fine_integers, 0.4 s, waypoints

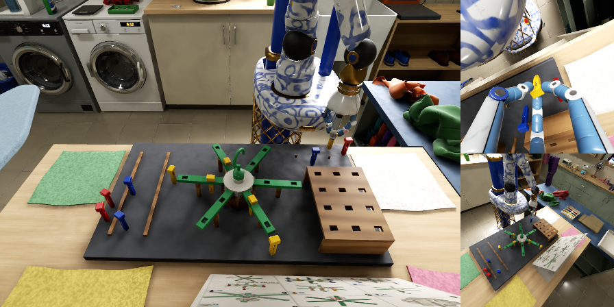R 311 97 87, 0 0 -100, 84 55 0, 16, tips 0 -16 147, 14 8 147, -14 8 147. Base. Camera 965 -214 614, -73 -2 -69, -2 100 -1
31105,9685,8743,14931,27627,68,1596,0,-1582,14678,1392,799,14666,-1382,819,14670,0,0,0

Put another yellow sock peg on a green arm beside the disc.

31378,9384,11022,14933,27626,70,109,0,-986,14399,655,374,14279,-626,345,14339,1,15,1
